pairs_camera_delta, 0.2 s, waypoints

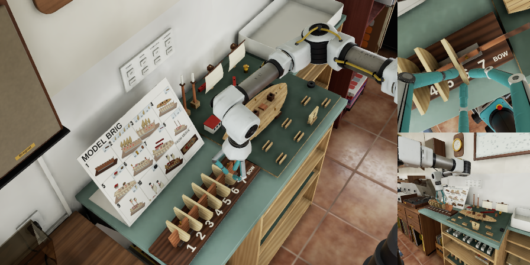R 107 127 1418, -3 52 85, 100 7 -1, 20, tips 0 -17 199, 14 8 199, -14 8 199. Base. Camera 2112, -6 -64 -76

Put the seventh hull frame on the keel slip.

position x=+30 y=-30 z=+7 rotation rx=+1.9 ry=+2.4 rz=+1.9 grip=+9 thumb thumb_x=+0 thumb_y=-4 thumb_z=+0 index index_x=+4 index_y=+2 index_z=+0 middle middle_x=-4 middle_y=+2 middle_z=+0 | base forward=+0 left=+0 turn_left=+0.0
